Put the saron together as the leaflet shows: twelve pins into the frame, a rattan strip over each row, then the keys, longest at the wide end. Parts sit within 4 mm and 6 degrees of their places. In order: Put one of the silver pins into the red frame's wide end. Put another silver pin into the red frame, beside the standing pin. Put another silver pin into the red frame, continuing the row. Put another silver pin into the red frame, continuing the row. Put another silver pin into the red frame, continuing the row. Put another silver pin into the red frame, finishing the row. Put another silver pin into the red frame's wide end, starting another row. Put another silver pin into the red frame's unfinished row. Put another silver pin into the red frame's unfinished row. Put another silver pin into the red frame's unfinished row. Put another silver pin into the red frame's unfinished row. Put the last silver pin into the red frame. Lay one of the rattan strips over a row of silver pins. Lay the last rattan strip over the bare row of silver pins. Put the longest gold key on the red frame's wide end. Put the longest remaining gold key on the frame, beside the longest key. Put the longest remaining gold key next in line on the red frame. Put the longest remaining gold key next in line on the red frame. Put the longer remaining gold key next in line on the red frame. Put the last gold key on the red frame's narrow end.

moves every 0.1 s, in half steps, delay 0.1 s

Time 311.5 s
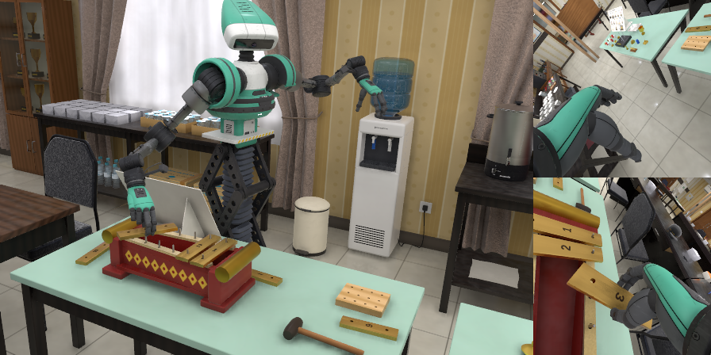C517 R410660617499600499551500414041t515520624i524576625m506576626r490544556l478542551e400608720 L613585773500600500436500576096t515512623i521394624m504394625r487393622l472396602e571572865

R561492526501464498500
R560492528500464500500
R558492527500462500500
R558494527501462498500
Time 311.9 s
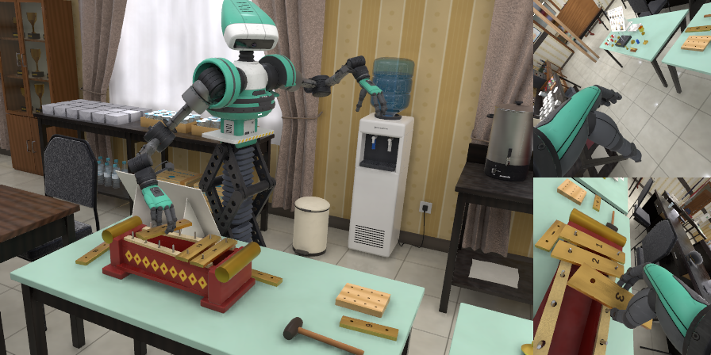C517 R423660622499600499572500431041t515520624i524576625m506576626r490544556l478542551e400608720 L613585773500600500436500576096t515512623i521394624m504394625r487393622l472396602e571572865

R554496525501466498500
R547502522500470500500
R531514513500480500500
R515522506501490498500t504537487m499480493
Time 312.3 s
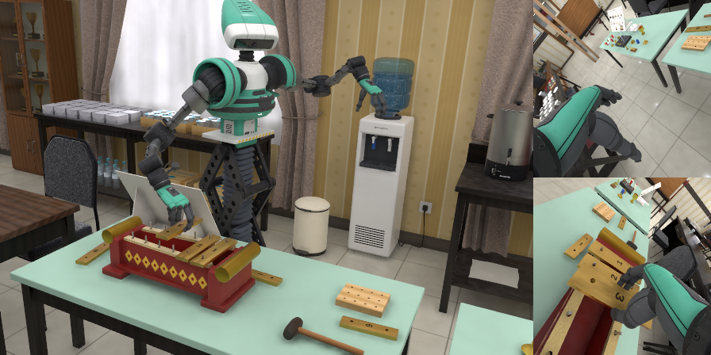C517 R434661627500600500588500452041t515520624i524576625m506576626r490544556l478542551e400608719 L613585773500600500436500576096t515512623i521394624m504394625r487393622l472396602e571572865

R506512502
hold
R499492502
hold
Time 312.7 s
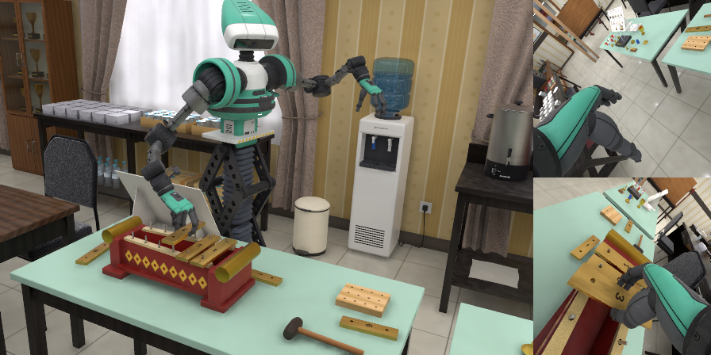C517 R436665628500600500590500456041t515520624i524576625m506576626r490544556l478542551e401609718 L613585773500600500436500576096t515512623i521394624m504394625r487393622l472396602e571572865

hold
hold
R501492503
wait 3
R500494500498500499500
R501496498
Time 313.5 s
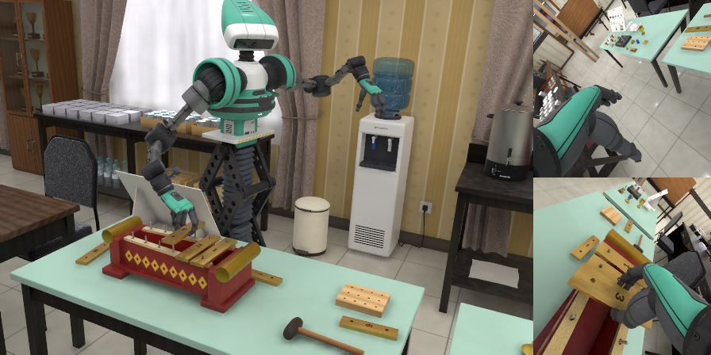C517 R436665628500600500590500456041t515520624i524576625m506576626r490544556l478542551e401609718 L613585773500600500436500576096t515512623i521394624m504394625r487393622l472396602e571572865

R502500496499502497500
R502500496497502497500
R501500498497502497500
R501500498
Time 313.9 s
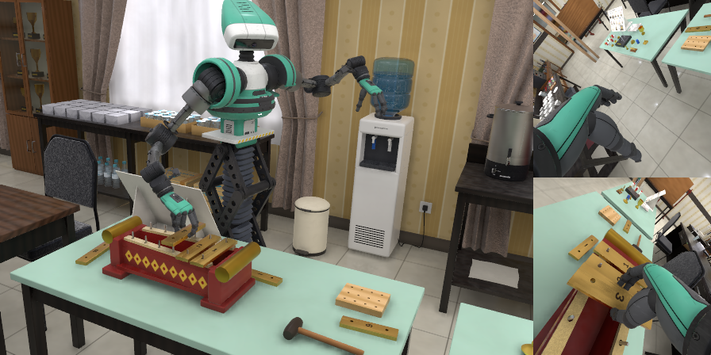C517 R436667627502600499589498455041t515520624i524576625m506576626r490544556l478542551e402610718 L613585773500600500436500576096t515512623i521394624m504394625r487393622l472396602e571572865

R500500500
R500498500
R499498502
hold
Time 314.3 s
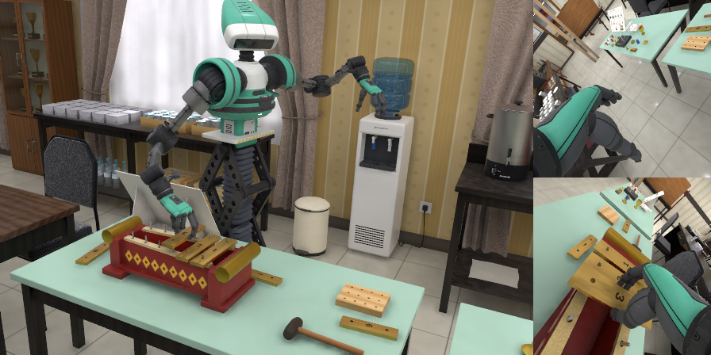C517 R436668626503600498589497455041t515520624i524576625m506576626r490544556l478542551e403610718 L613585773500600500436500576096t515512623i521394624m504394625r487393622l472396602e571572865

R501498503
R502498501
R500500500
R500500500
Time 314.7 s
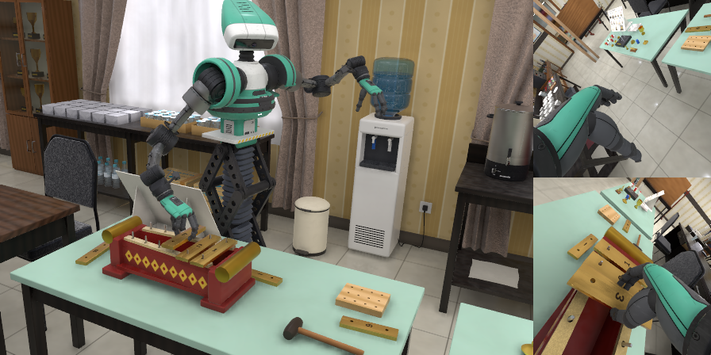C517 R436669627503600498589497455041t515520624i524576625m506576626r490544556l478542551e403611718 L613585773500600500436500576096t515512623i521394624m504394625r487393622l472396602e571572865

R499502502499500497500
R499502502496500494500
R499502502495500491500
R499502502495500491500
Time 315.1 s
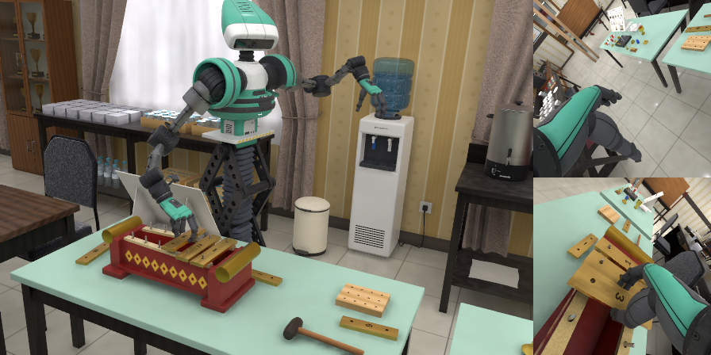C517 R436671626504600497589495455041t515520624i524576625m506576626r490544556l478542551e404612718 L613585773500600500436500576096t515512623i521394624m504394625r487393622l472396602e571572865

R498504504497500492500
R498502504497500492500
R499502502496500494500
R499498502
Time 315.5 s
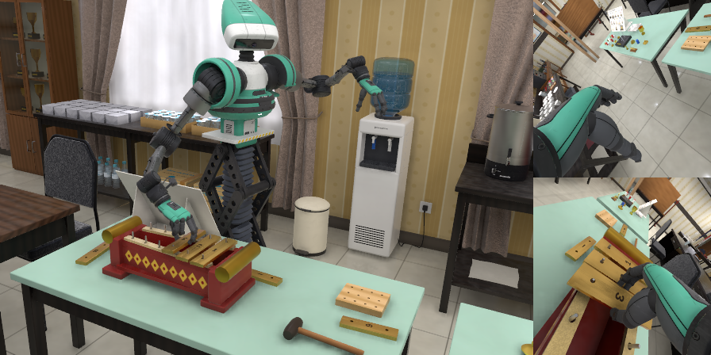C517 R436673627511599494588488455041t515520624i524576625m506576626r490544556l478542551e406613719 L613585773500600500436500576096t515512623i521394624m504394625r487393622l472396602e571572865

R499496502
hold
hold
hold
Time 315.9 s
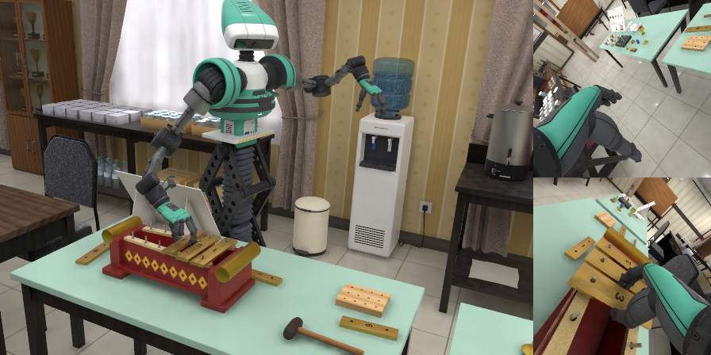C517 R436674627512599493588486455041t515520624i524576625m506576626r490544556l478542551e406614720 L613585773500600500436500576096t515512623i521394624m504394625r487393622l472396602e571572865

hold
Li501500500r500508501l500501501
Li502500500m501500500r500538496l502520507
Li502500500m502500500r502563471l505552499
Lr502554450l507563471
Lr502527451l505542452
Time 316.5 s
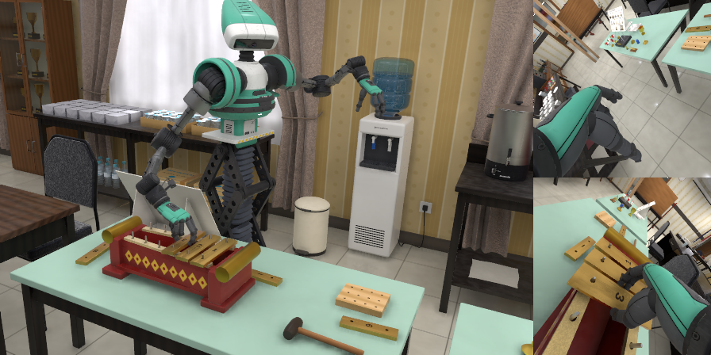C517 R436674627512599493588486455041t515520624i524576625m506576626r490544556l478542551e406614720 L613585773500600500436500576096t515512623i523394624m505394625r488447606l475434608e571572865

Li501500500r501505473
Ll500500484
Lr501500498l501500498
R502498501t502520495i498490498m500490497 Lr500500498l501500498
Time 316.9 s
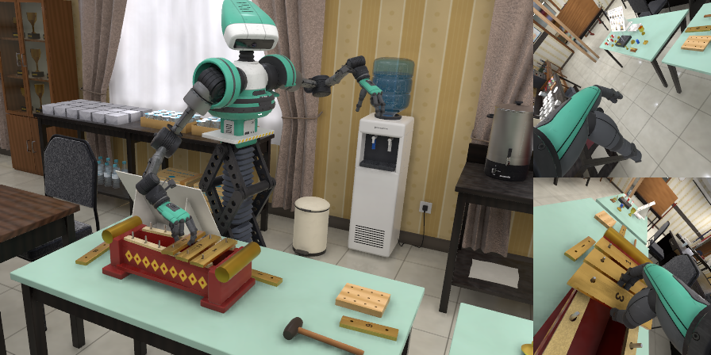C517 R436674627512599493588486455041t515520624i524576625m506576626r490544556l478542551e406614720 L613585773500600500436500576096t515512623i524395624m506394625r490460568l478462562e571572865

Rt499500500i500499500m500499500 Ll500499497
Rt500499500i500501500m500501500
Rt500499500i501502500m500502500
R499492502t500499500i500503500m500503500
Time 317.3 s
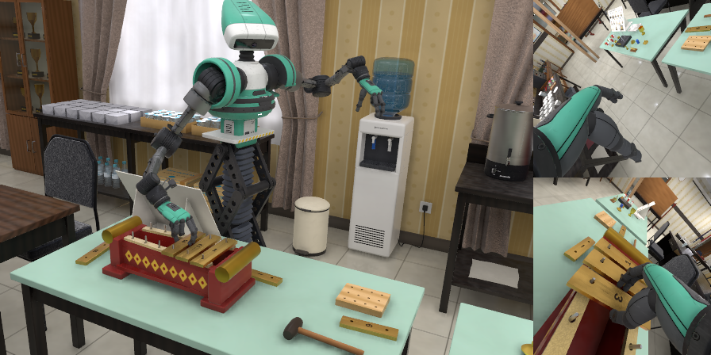C517 R436674626512599493588486455044t515517625i524576625m506576626r490544556l478542551e406614719 L613585774500600500436500576096t515512623i524395624m506394625r490460566l478461560e571572865

R499476502t500498500i500504500m500503500
R504458495t500493500i500506500m500506500r500498504l501499503
R514446487502502501500t500495500i500504500m500503500r500499503l500499503
R530442469502504501500t500497500i499501500r500498507l501498506
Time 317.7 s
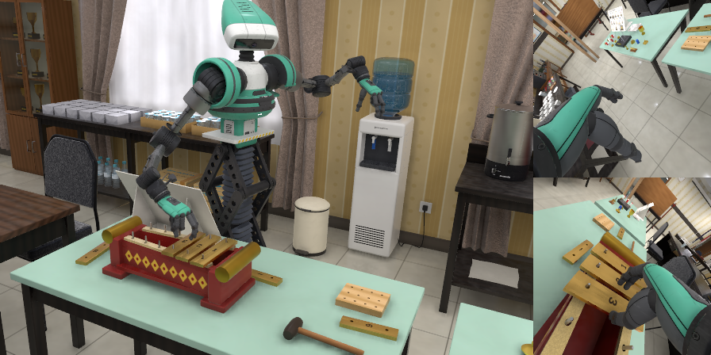C517 R437668626512599493588486455053t515513625i524582625m507581626r490542558l478541552e405613720 L613585774500600500436500576096t515512623i524395624m506394625r490460566l478461560e571572865

R549442451502504501500m500499500r500499504l500499503
R560444441501506503500t500501500r500500504
R564444436501506503500i500499500r500500502l500500502
R562442435502506501500r500500502
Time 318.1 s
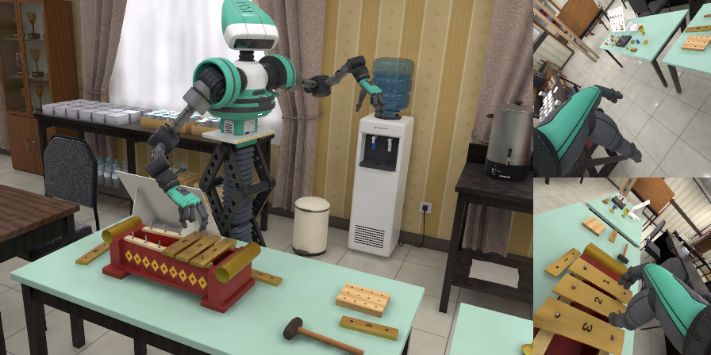C517 R447655615510599494587488451055t515512625i523582625m507581626r490541563l478540556e405611711 L613585774500600500436500576096t515512623i524395624m506394625r490460566l478461560e571572865

R562442435502508501500r500500502
R564442440501508503500r500500502l501500502
R567438444499506502500r500499501
R569434451499506502500r500499501
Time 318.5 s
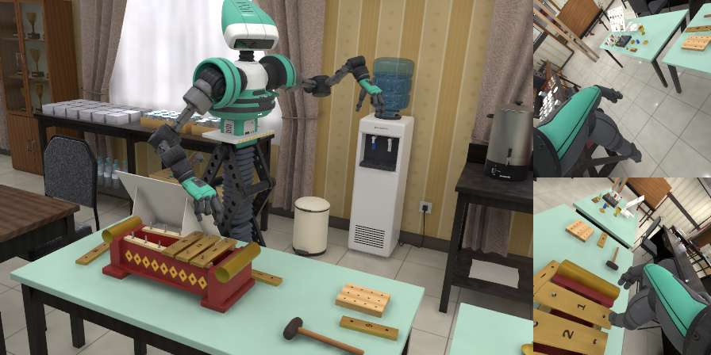C517 R461643602508600495584490447054t515512625i524581625m507581626r490541565l479539559e410606696 L613585774500600500436500576096t515512623i524395624m506394625r490460566l478461560e571572865

R569430460501508503500
R572428474501508503500e518462447
R573424485500506500500
R573422496500506500500
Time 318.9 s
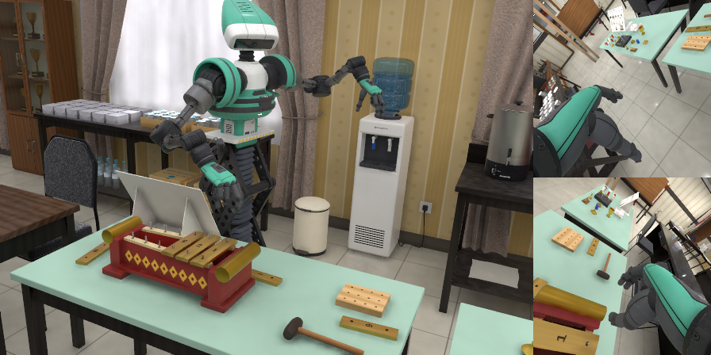C517 R476628594506600496581493442054t515512625i524581625m507581626r490540566l479539559e415599683 L613585773500600500436500576096t515512623i524395624m506394625r490460566l478461560e571572865

R571420506502506501500
R569422516502506501500
R568422524501508503500
R565424536501508503500
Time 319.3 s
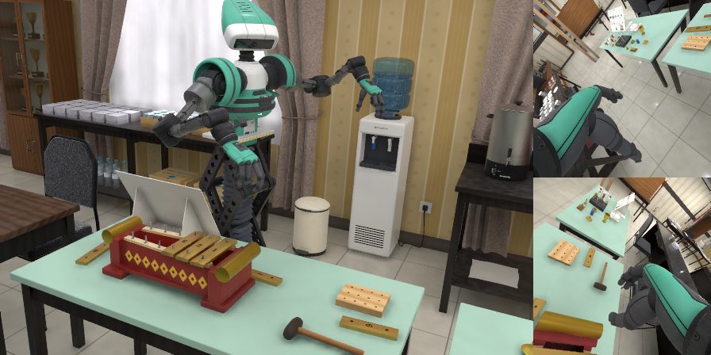C517 R491612596504600496578494438054t515512625i524581625m507581626r490540566l479539559e419591674 L613585774500600500436500576096t515512623i524395624m506394625r490460566l478461560e571572865

R560426547502506501500
R553430559502506501500
R547434568502506501500
R544438575504506502500
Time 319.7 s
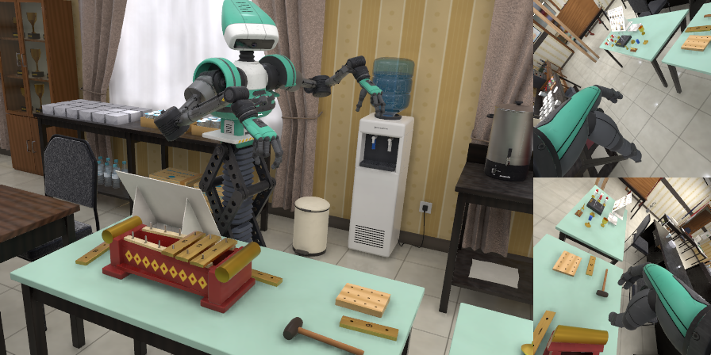C517 R503596607502600497575496434054t515512625i524581625m507581626r490540566l479539559e421584669 L613585774500600500436500576096t515512623i524395624m506394625r490460566l478461560e571572865

R543442579504506502500
R540442580502506501500
R539444582502506501500
R538444579504506502500
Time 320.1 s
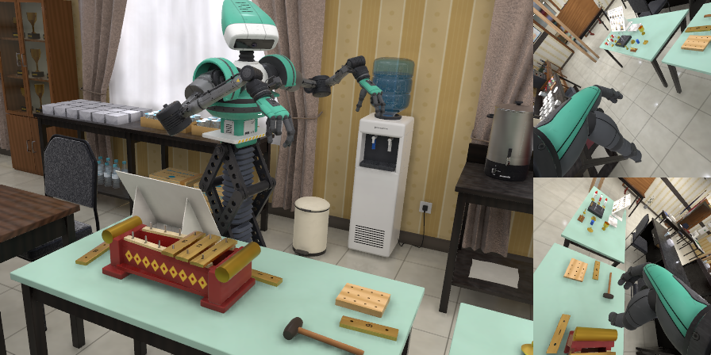C517 R513584623501600498571498430054t515512625i524581625m507581626r490540566l479539559e424579666 L613585774500600500436500576096t515512623i524395624m506394625r490460566l478461560e571572865

R536446574504506502500
R531454561
R523468544502502501500
R512482527502502501500
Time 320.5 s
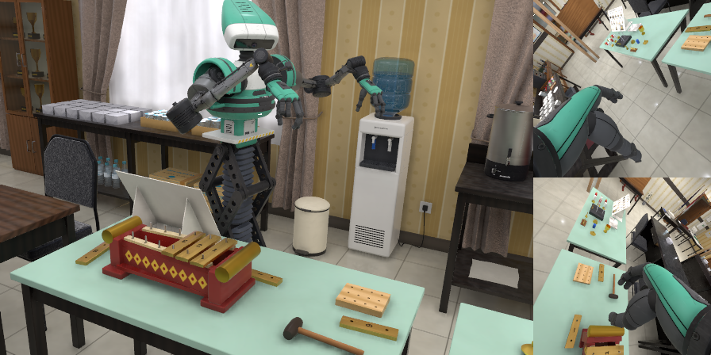C517 R520573638500600499569499427054t515512625i524581625m507581626r490540566l479539559e433576662 L613585774500600500436500576096t515512623i524395624m506394625r490460566l478461560e571572865

R504492510
hold
hold
hold
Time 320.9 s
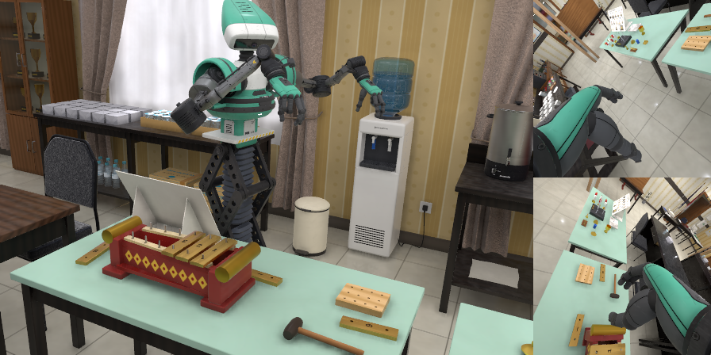C517 R521572640500600500568500427054t515512625i524581625m507581626r490540566l479539559e437576661 L613585774500600500436500576096t515512623i524395624m506394625r490460566l478461560e571572865

hold
hold
R500502500
hold
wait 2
